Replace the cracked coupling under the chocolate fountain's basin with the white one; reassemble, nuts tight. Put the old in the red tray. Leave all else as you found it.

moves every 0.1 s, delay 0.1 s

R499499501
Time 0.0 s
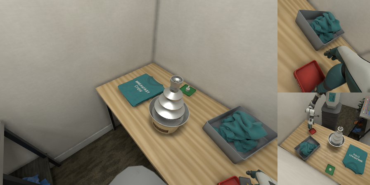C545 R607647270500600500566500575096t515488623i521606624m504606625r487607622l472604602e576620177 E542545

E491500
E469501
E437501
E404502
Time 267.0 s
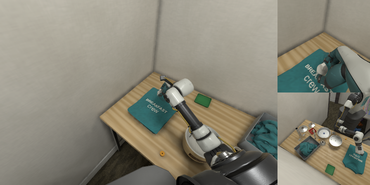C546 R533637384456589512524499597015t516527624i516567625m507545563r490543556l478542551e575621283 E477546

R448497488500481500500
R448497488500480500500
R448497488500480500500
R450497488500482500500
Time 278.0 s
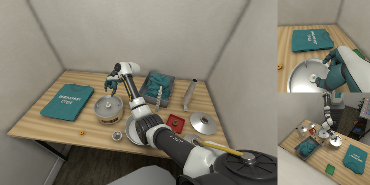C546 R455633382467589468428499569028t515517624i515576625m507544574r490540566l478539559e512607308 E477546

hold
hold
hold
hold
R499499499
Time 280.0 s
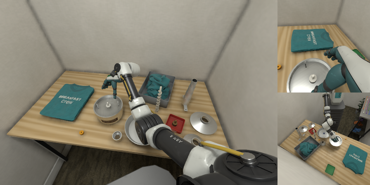C546 R455633382467589468428499569096t515489623i521605624m504606625r487606622l472600605e512607308 E477546

R505499497499504500500t500516501r500489500l500488505
R512498495498509500500t500513500i500488500m500487500r500488500l500488502
R517498493496513501500t500512500i500490500m500488501r500489500l500488501
R522499490495516501500t500514500i500488500m500488500r500489500l500490499
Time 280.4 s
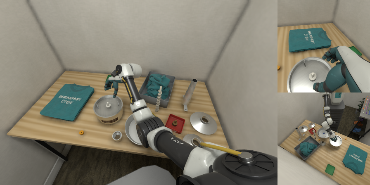C546 R458633382464588469434500575071t515505624i521589625m504591625r488592622l473585610e513610306 E477546

R524498490495518501500t500514500i500489500m500488500r500488500l500490500
R524498490495519501500t500511500i500488500m500488500r500488500l500489500
R524498490495519501500t500509500i500488500m500488500r500488500l500495500
R524499490494519500500t500509500i500489500m500488500r500488500l500496500
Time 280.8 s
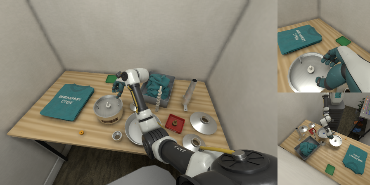C546 R469633378454585474458505591037t515521624i521572626m504574625r488576622l472571609e520620296 E477546

R524499490494518500500t500502499i500498499m500499499
R524499490494518501500t500499500i500498500m500499500r500497500
R524499490495519501500t500502500i500497500m500499500r500497500l500498500
R524498490495519501500t501511498i500492499m500495500
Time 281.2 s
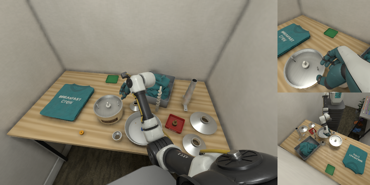C546 R477633375448583479480512597030t515524624i521568625m504570625r488568622l472569609e524623291 E477546

R524498490495519501500t500501500i500498500m500499500r500498500
R525500489494518501500t500503500i500498500m500499500
R525502488494518501500t499497501i500503500m500499500
R525503487494518501500t500504499i500499499
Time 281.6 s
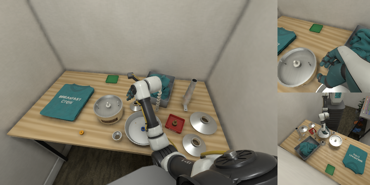C546 R487633372442581488506519598022t515529624i521563625m504568625r488566622l472568609e528627285 E477546

R526504486494519501500t500499500i500502500m500498500
R526505485494519501500
R526506485495518501500
R526506485495518502500
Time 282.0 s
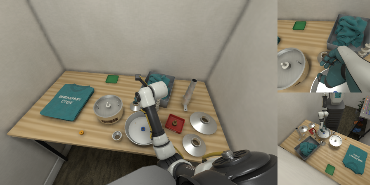C546 R499635366439579498534528590022t515529624i521565625m504565625r488566622l472568609e535631276 E477546

R526506485494518502500
R526505485494519501500
R526505485494519501500
R525506485494518502500
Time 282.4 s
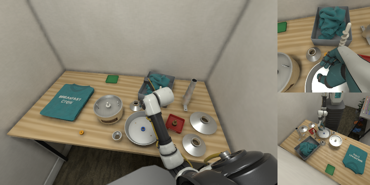C546 R509638362437578508553535578022t515528624i521565625m504565625r488566622l472568609e540633271 E477546

R524508486495518503500
R523510486495518504500
R522513487495518505500
R520516487495518506500
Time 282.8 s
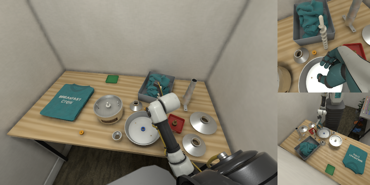C546 R520642356437575519570544557022t515528624i521565625m504565625r488566622l472568609e552634263 E477546

R518517487496518507500
R518517487497517507500
R518518488497517507500
R518518488496518508500
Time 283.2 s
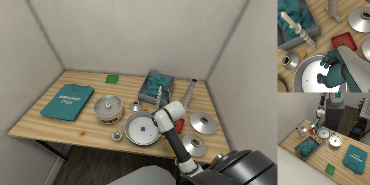C546 R527649352436570530576553539022t515528624i521565625m504565625r488566622l472568609e560633257 E477546

R518518488496518508500
R518517488496518507500
R517518488496517507500
R517518488496518508500
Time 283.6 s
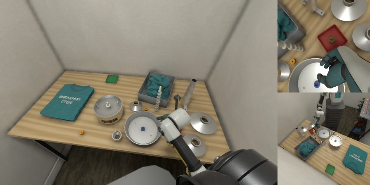C546 R536657347438565544576564514022t515528624i521565625m504565625r488566622l472568609e572628249 E477546

R517518488497518507500
R513519490497515506500
R507520492497512505500
R501519496498508504500
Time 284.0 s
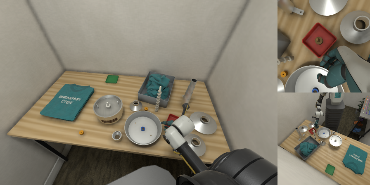C546 R541664344442562553571570497022t515528624i521565625m504565625r488566622l472568609e578625245 E477546

R496515498499505502500
R495509500
hold
hold
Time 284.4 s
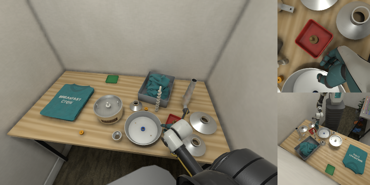C546 R541670343444561556569572491022t515528624i521565625m504565625r488566622l472568609e574627242 E477546

hold
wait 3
R498499501
hold
R499499501
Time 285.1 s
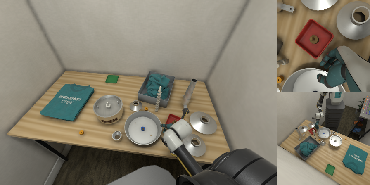C546 R541670343444561556569572491022t515528624i521565625m504565625r488566622l472568609e574627242 E477546

hold
hold
R492510501
R486520502t500504500i500496500m500495500r500495500l500495500
R484523502
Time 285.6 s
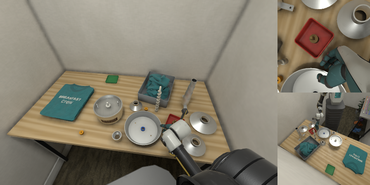C546 R539672344444561556569572491022t515528624i521565625m504565625r488566622l472568609e572628242 E477546

R487519501i500496500
R492511501t500503500m500499500
Rt501513496i499493498m500497499r500495500l500495500
Rt502523491i499488496m500494497r500497499
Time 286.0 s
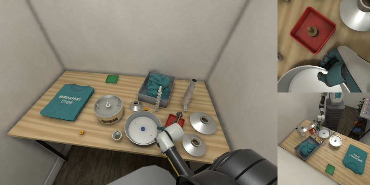C546 R536679344444561556569572491013t515533624i521561625m504561625r488560622l472563609e563631241 E477546

Rt503523490i499488495m500493497r500496499
R499499500t504528485i500485493m501491496r501494497
Rt505533480i500483491m501489495
Rt506534478i499482491r501494498
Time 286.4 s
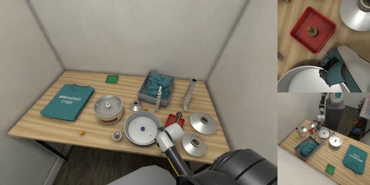C546 R535679344444561556569572491000t516542621i522555623m504559624r488558621l472558609e562631241 E477546

Rt506536476i496482491m500486494l500498500
R499496500t506537476i493483492m500485494r500494498l500497500
R499494500
R499490500i498481491
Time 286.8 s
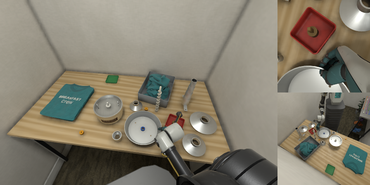C546 R536678344444562556570571491000t514543621i522554623m503559625r488558621l472556609e562631241 E477546

R499486501
R499482500
R498479500501500502500
R499479500t511537475m502484492r501494498
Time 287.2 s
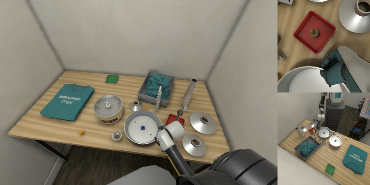C546 R536674344445562556570571491000t512542621i519554623m503559625r487558621l472555609e563631241 E477546

R499480500
R499485500
R498489500
hold
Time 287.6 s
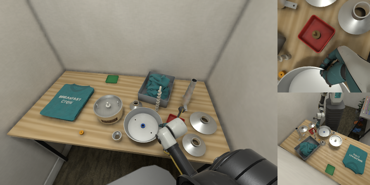C546 R536667344444561556570571491000t513542621i519554623m507558625r488558621l472555609e565630242 E477546

hold
Rt512538475
R499498500500500502500
hold
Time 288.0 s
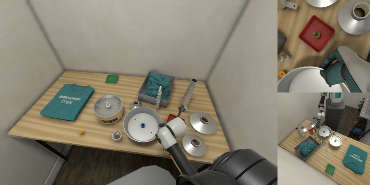C546 R536667344444561556569571491000t513542621i519554623m507558625r488558621l472555609e565630242 E477546

hold
hold
R496493502501498502500t513538474
R494487504501496502500
R490478509500493502500
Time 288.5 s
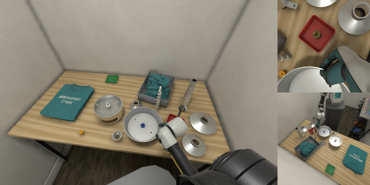C546 R535666344443561556569572492000t513542622i519554623m507558625r488558621l472555609e566630243 E477546

R487471513500490501500
R484465517500487501500t513538474m498484492
R483464517500487501500
R482463517500487502500
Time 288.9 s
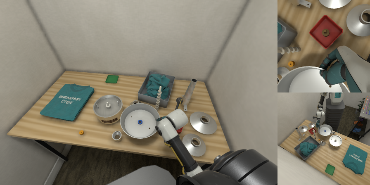C546 R530654349436561546570572502000t513542622i519554623m506558625r488557621l472555609e566631255 E477546

R481465517500487502500
R477471519500487502500
R473477522500487502500
R469483524500488501500t514538473m500485492r500496499
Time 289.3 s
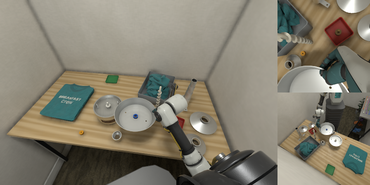C546 R523643355429561535568572513000t514542622i519554623m505557625r488556621l472555609e563631266 E477546

R467487525500489501500
R465490525500489501500
R465491525500489502500
R466491525499489502500
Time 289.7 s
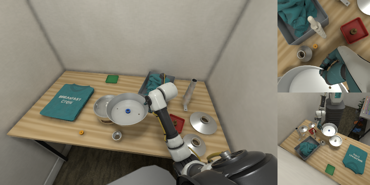C546 R509638366424561522565572525000t515542622i519554623m505557625r487556621l472555609e543630281 E477546

R467491525499490502500
R467493525500490501500
R467496526500490501500
R466498526500491501500
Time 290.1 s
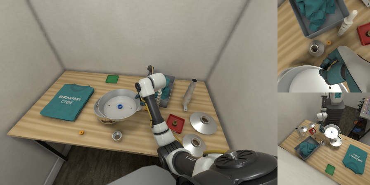C546 R497636375421561511561572533000t515542622i519554623m505557625r487556621l472555609e532626290 E477546

R467499526500491502500
R467499526500491502500
R468499526499491501500
R469500526499492501500
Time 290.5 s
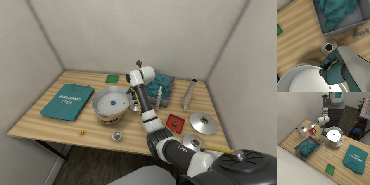C546 R484637386420561500555572541000t515542622i519554623m505557625r487556621l472555609e522618300 E477546

R470501524500492501500
R476505519500494502500
R483508513499496502500
R492509506499498501500
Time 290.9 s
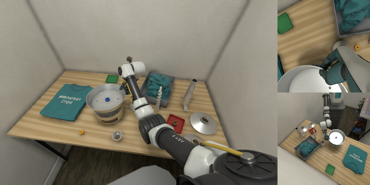C546 R472638395421561491550572547000t515542622i519554623m505557625r487556621l472555609e515607309 E477546

R497507501
hold
hold
hold
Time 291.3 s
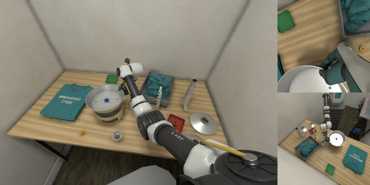C546 R470642397421561489549572548000t515542622i519554623m505557625r487556621l472555609e514605310 E477546

hold
hold
R499498499498500501500
R500497499500499502500
R500496498505497504500
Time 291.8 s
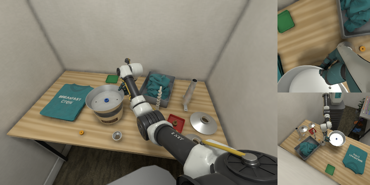C546 R470642397421561489550572548000t515542622i519554623m505557625r487556621l472555609e514605311 E477546

R501496497507496504500
hold
hold
hold
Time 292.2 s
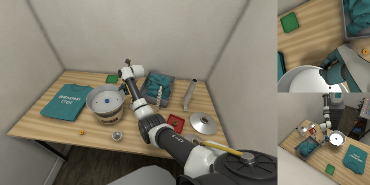C546 R470642397420559491545570555000t515542622i519554623m505557625r487556621l472555609e515608308 E477546

hold
hold
hold
R500496497
hold
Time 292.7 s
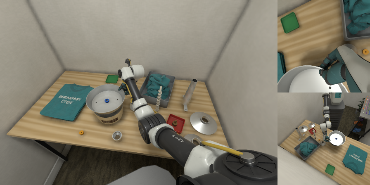C546 R470642397420559491545570555000t515542622i519554623m505557625r487556621l472555609e515608308 E477546

hold
hold
R500499499
R499500499499501502500
R500502499
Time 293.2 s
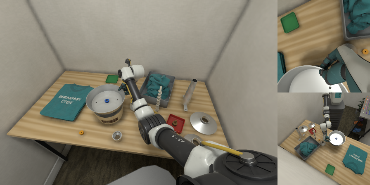C546 R470642397420559491545570555000t515542622i519554623m505557625r487556621l472555609e515608308 E477546

R500505498
R500507498
R499507498
hold
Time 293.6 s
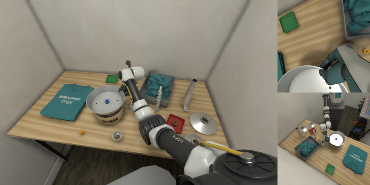C546 R470645397419559491545570555000t515542622i519554623m505557625r487556621l472555609e515609308 E477546

hold
R500497499
hold
hold
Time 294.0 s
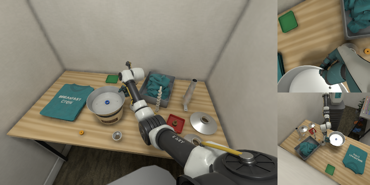C546 R470646397419559491545570555000t515542622i519554623m505557625r487556621l472555609e515609308 E477546

R500504499
R500511498
R500513498
R500509498
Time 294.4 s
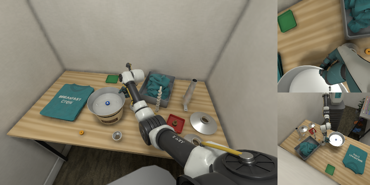C546 R470650397419559491545571555000t515542622i519554623m505557625r487556621l472555609e516609307 E477546

R500503499
hold
hold
R499499498500500500500t511531483i501484493m499488494r500498500
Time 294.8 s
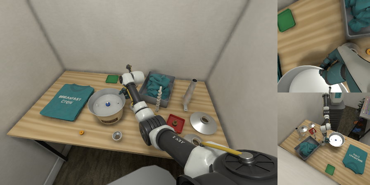C546 R470652397419558491545571555000t515542622i519554623m505557625r487556621l472555609e516609307 E477546

Rt504511495i501495498m499496498r500499500
Rt500499500i499501500m500501500r500501500l500501500
Rt499498500i498503500m501502500r500502500l500502500
Ri499502500
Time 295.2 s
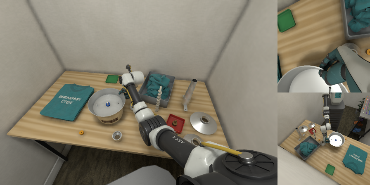C546 R470652397420559492545570555002t515540622i520555624m505558624r487556621l472556609e515609307 E477546

Rl500502500
Rt500501499i499500500
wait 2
Rt500496502i502504501m499501500r500498500
Rt500502500i503501500m499500500
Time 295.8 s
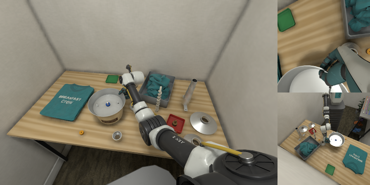C546 R470652397419558491545571555004t515539622i518557624m505559624r487558621l472558609e516609307 E477546

Rt501509498i502497499m499498499r500503500l501505500
R500496499t501508497r500504500
R502493501t501500500i500501500m500501500r500505500l500505500
R505487503t500491502i500506502m500504501r500504500l500504500
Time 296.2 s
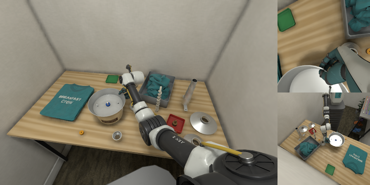C546 R470651397419558491545571555002t515541622i521557624m504559624r487560622l473562609e516609307 E477546

R508480506t500489503i500507502m500505501r500504500l500503500
R510476507t499490502
R510473507t500495501l500501500
R508471506
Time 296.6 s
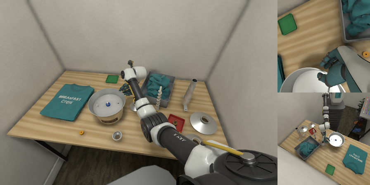C546 R473644400419558491545571555019t515530624i521563626m504564625r487565622l473566609e517608310 E477546

R507468505
R505468503
R503473501
R500482499
